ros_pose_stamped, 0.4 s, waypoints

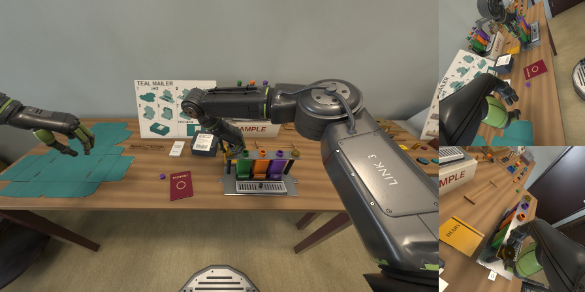R 497 -36 145, 1 0 -100, 0 -100 0, 27, tips 14 27 123, 23 70 125, 6 69 125, -10 43 56, -22 41 51. L 400 399 237, 0 0 -100, -47 88 -1, 14, tips 15 -32 124, 23 -61 126, 7 -61 125, -10 -40 66, -21 -39 59. Base. Head 0 43. Camera 106 4 531, 73 0 -68, 0 -100 0
right_pose: {position: {x: 0.4973, y: -0.0359, z: 0.1449}, orientation: {x: -1.000, y: 0.001, z: -0.004, w: 0.002}}
right_gripper: {position: 0.0274}
right_thumb: {thumb_x: 0.0135, thumb_y: 0.0267, thumb_z: 0.1234}
right_index: {index_x: 0.0228, index_y: 0.0697, index_z: 0.1254}
right_middle: {middle_x: 0.0058, middle_y: 0.0686, middle_z: 0.1250}
right_ring: {ring_x: -0.0098, ring_y: 0.0428, ring_z: 0.0561}
right_little: {little_x: -0.0217, little_y: 0.0415, little_z: 0.0509}
left_pose: {position: {x: 0.3999, y: 0.3993, z: 0.2368}, orientation: {x: -0.242, y: 0.970, z: -0.003, w: 0.000}}
left_gripper: {position: 0.0139}
left_thumb: {thumb_x: 0.0148, thumb_y: -0.0322, thumb_z: 0.1242}
left_index: {index_x: 0.0235, index_y: -0.0614, index_z: 0.1256}
left_middle: {middle_x: 0.0065, middle_y: -0.0608, middle_z: 0.1251}
left_ring: {ring_x: -0.0097, ring_y: -0.0400, ring_z: 0.0659}
left_little: {little_x: -0.0213, little_y: -0.0387, little_z: 0.0593}
base: {forward: 0.0000, left: 0.0000, turn_left: 0.000}
head: {pan: 0.000, tilt: 0.749}

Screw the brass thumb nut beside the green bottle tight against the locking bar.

right_pose: {position: {x: 0.4946, y: -0.0358, z: 0.1468}, orientation: {x: -0.916, y: -0.401, z: 0.001, w: 0.002}}
right_gripper: {position: 0.0355}
right_thumb: {thumb_x: 0.0145, thumb_y: 0.0215, thumb_z: 0.1235}
right_index: {index_x: 0.0238, index_y: 0.0717, index_z: 0.1254}
right_middle: {middle_x: 0.0058, middle_y: 0.0723, middle_z: 0.1252}
right_ring: {ring_x: -0.0097, ring_y: 0.0415, ring_z: 0.0606}
right_little: {little_x: -0.0219, little_y: 0.0401, little_z: 0.0561}
left_pose: {position: {x: 0.3987, y: 0.3992, z: 0.2374}, orientation: {x: -0.242, y: 0.970, z: -0.003, w: 0.001}}
left_thumb: {thumb_x: 0.0148, thumb_y: -0.0324, thumb_z: 0.1241}
left_index: {index_x: 0.0233, index_y: -0.0620, index_z: 0.1253}
left_middle: {middle_x: 0.0065, middle_y: -0.0613, middle_z: 0.1244}
left_ring: {ring_x: -0.0097, ring_y: -0.0400, ring_z: 0.0660}
left_little: {little_x: -0.0210, little_y: -0.0386, little_z: 0.0592}
base: {forward: 0.0000, left: -0.0001, turn_left: 0.000}
head: {pan: 0.002, tilt: 0.749}
